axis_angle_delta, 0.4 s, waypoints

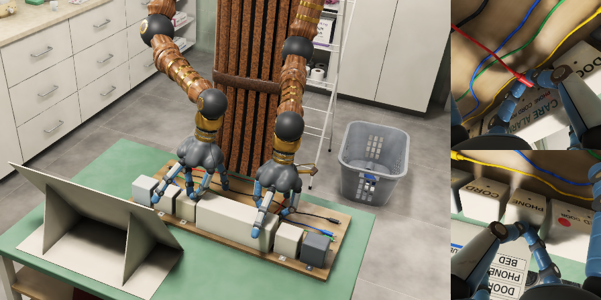R 661 -12 956, 16 -13 -98, 63 77 0, 0, tips 0 -7 179, 120 0 175, 0 7 179, -120 0 175. L 632 221 907, 21 -3 -98, 15 99 0, 6, tips 0 12 177, 140 0 161, 0 -13 178, -140 0 161. Camera 1743 361 1854, -81 -21 -55, -28 96 5

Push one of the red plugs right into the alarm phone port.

right position: -0.1 0.0 -1.3; rotation: 0.97 -0.08 -0.25 0.2; thumb: 0.0 0.8 -0.4; index: 0.0 0.0 0.0; middle: 0.0 -1.0 -0.6; ring: 0.0 0.0 0.0
left position: 0.0 0.2 -0.1; rotation: 0.14 0.62 0.77 0.1; gripper: 0.0; thumb: 0.0 -2.4 -1.7; index: 0.0 0.0 0.0; middle: 0.0 3.8 -3.0; ring: 0.0 0.0 0.0
